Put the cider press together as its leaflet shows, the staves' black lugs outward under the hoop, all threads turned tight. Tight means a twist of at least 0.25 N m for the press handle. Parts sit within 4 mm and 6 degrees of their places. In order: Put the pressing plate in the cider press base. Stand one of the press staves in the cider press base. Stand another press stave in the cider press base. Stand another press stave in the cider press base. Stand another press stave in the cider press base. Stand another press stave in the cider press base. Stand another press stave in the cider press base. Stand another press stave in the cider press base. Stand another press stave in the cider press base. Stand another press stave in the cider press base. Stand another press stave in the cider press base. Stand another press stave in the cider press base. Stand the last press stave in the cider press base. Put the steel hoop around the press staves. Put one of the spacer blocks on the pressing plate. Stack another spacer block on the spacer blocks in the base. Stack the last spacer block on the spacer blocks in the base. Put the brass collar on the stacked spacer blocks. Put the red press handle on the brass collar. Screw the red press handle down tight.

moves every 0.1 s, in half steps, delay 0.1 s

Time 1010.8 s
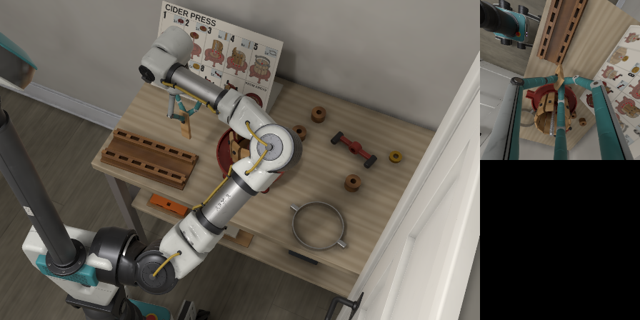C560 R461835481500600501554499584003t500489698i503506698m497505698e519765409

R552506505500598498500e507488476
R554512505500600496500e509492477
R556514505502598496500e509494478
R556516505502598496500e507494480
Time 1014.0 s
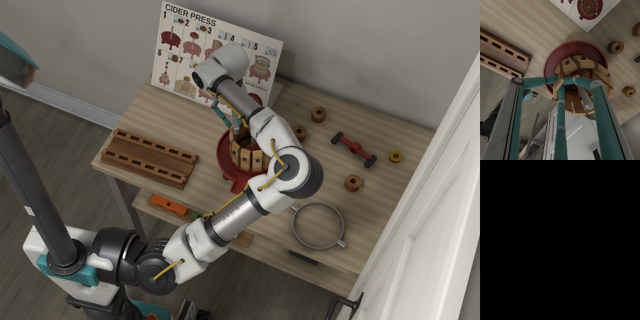C560 R495850480502600498593498464003t500489698i503506698m497505698e528768396

hold
R496506498
R496514498e502504500
R498518498
R498516500t500531486i466477478m535477478
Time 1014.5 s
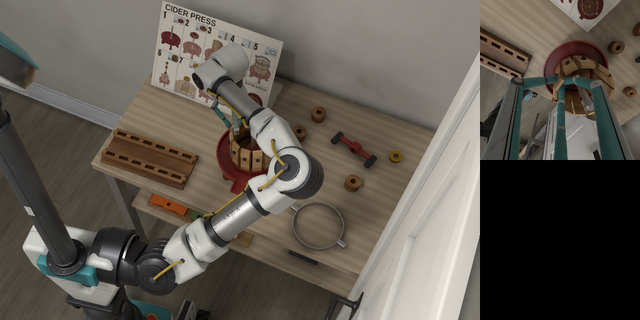C560 R495851480502600499593498464003t500489698i503506698m497505698e529768396

Rt500511496i487492494m513492494
R498504498t500499500i501500500m499500500
Rt500499500i501500500m499500500
Rt500499500i501500500m499500500
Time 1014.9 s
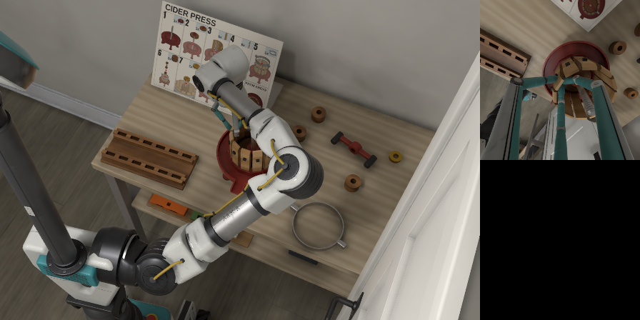C560 R496853480502600499593498464006t500488698i504506698m495506698e528768396

Rt500499500i501500500m499500500
Rt500495500i506503500m494503500
Rt500492500i511504500m490504500
Rt500494501i509502501m491502501
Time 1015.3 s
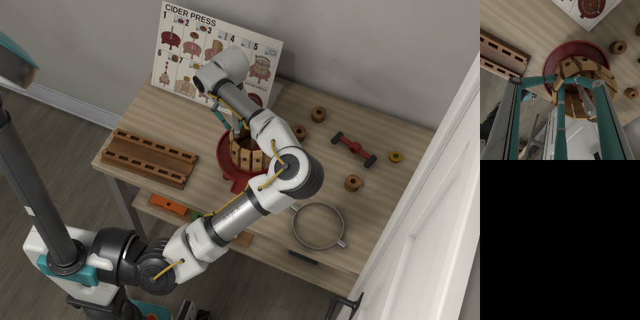C560 R496853480502600498593498464012t500484698i507508698m492508698e529769396

Rt500499501
Rt500502501
hold
hold
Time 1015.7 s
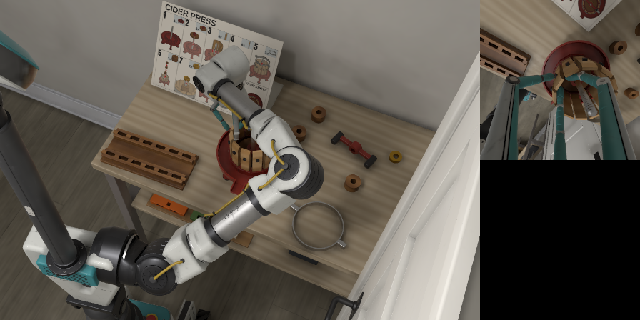C560 R496853480502600498593498464026t500480699i516510699m484510699e529769396

R498496498
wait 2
R498494498
R498480498
R498460498t500497500i503501500m497501500
R498438498t500492500i508504500m492504500
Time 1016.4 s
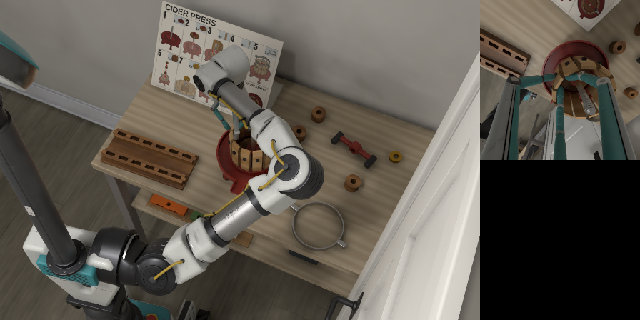C560 R496852480501600498593498464026t500480700i516510699m484510699e529768396

R498422498t500487500i512507500m488507500
R496412498t500484500i514508500m486508500e487474489
R496410498t500484500i514508500m486508500e484472491
R496420498t500484500i515508500m485509500e484474493
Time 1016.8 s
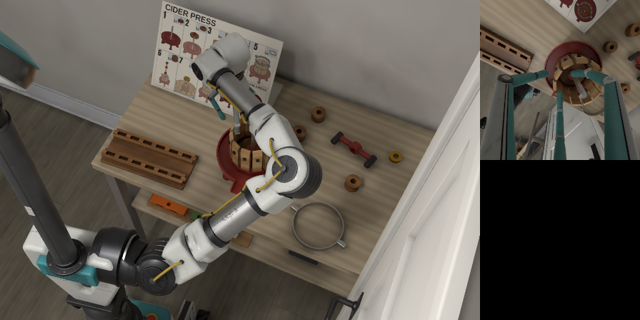C560 R496839480501600499593498464060t500463700i531518700m469518699e527765395

R496436498500500500500t500484500i515509500m485509500
R498460500t500484500i515509500m485509500
R498480500t500484500i515509500m486508500
Rt500484500i515508500m486508500
